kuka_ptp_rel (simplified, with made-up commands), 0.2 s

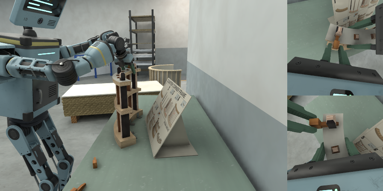R joints 88 4 -53 66 -108 83 -16, 587 57 303, 22 53 -82, 93 -38 0, 56. L joints 116 39 -94 97 -94 64 31, 567 131 334, 48 -29 -83, -51 -86 0, 22. Torso joints 507. Base. Camera 778 -1067 471, -9 96 -27, 100 9 -2

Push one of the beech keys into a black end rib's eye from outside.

R: PTP_REL {A1 -0.01, A2 0.02, A3 -0.01, A4 0.08, A5 -0.01, A6 0.01, A7 0.06}
R: GRIP(46.4)
L: PTP_REL {A1 0.03, A2 0.06, A3 -0.01, A4 0.13, A5 -0.05, A6 0.02, A7 0.09}
L: GRIP(25.3)
